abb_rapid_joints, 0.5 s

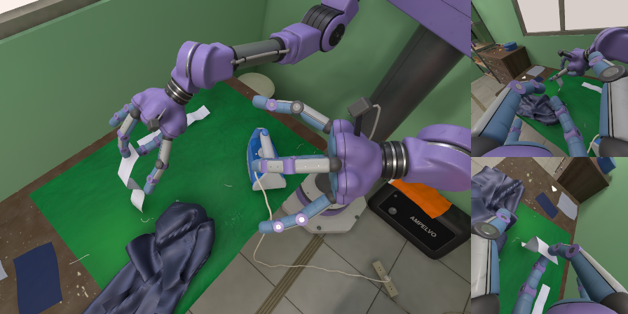R joints 42 -13 59 4 -63 110, 896 -103 255, 74 6 -67, 8 -100 1, 195, tips 0 -110 179, 9 0 178, 0 109 179, -10 0 178. L joints 12 7 116 63 -74 118, 692 139 412, 78 -54 -31, -32 -77 55, 195, tips 0 110 179, 25 0 179, 0 -110 179, -15 0 179. Camera 871 309 810, -30 -44 -85, -88 48 6
T_ROB_R: MoveAbsJ [41.6,-13.4,59.2,4.2,-62.5,109.7], vmax, fine, tool0;
T_ROB_R: g_MoveTo 195.4;
T_ROB_R: Set_thumb [0.0,-109.9,178.8];
T_ROB_R: Set_index [9.2,-0.4,177.7];
T_ROB_R: Set_middle [0.0,109.5,179.0];
T_ROB_R: Set_ring [-9.8,-0.1,177.8];
T_ROB_L: MoveAbsJ [11.7,6.6,115.5,62.5,-73.7,117.7], vmax, fine, tool0;
T_ROB_L: g_MoveTo 195.4;
T_ROB_L: Set_thumb [0.0,109.9,178.8];
T_ROB_L: Set_index [24.6,0.1,179.0];
T_ROB_L: Set_middle [0.0,-109.8,178.8];
T_ROB_L: Set_ring [-15.0,0.0,178.7];

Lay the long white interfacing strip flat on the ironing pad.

T_ROB_R: MoveAbsJ [29.9,-11.1,69.6,10.7,-61.5,100.3], vmax, fine, tool0;
T_ROB_R: Set_thumb [0.0,-109.6,178.9];
T_ROB_R: Set_index [5.7,-0.3,175.9];
T_ROB_R: Set_middle [0.0,109.4,179.0];
T_ROB_R: Set_ring [-5.3,-0.2,175.3];
T_ROB_L: MoveAbsJ [11.7,6.5,115.6,62.4,-73.7,117.7], vmax, fine, tool0;
T_ROB_L: Set_thumb [0.0,109.8,178.8];
T_ROB_L: Set_index [24.2,0.1,179.0];
T_ROB_L: Set_middle [0.0,-109.9,178.8];
T_ROB_L: Set_ring [-15.1,0.0,178.7];
